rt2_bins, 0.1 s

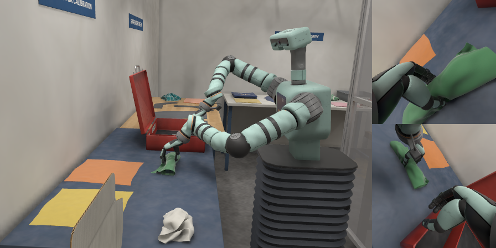R 482 -85 116, -8 -2 -100, 95 30 -9, 23, tips 12 21 104, 18 57 105, 3 58 105. L 591 106 22, 0 0 -100, -99 -10 0, 27, tips 9 -17 105, 19 -55 106, 4 -58 106. Base. Camera 457 1514 528, 5 -97 -23, -100 -6 4

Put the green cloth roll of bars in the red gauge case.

0 128 128 128 128 128 128 181 128 128 128 128 128 128 128 128 128 128 128 130 128 128 128 216 128 128 128 128 128 128 128 128 128 128 128 128
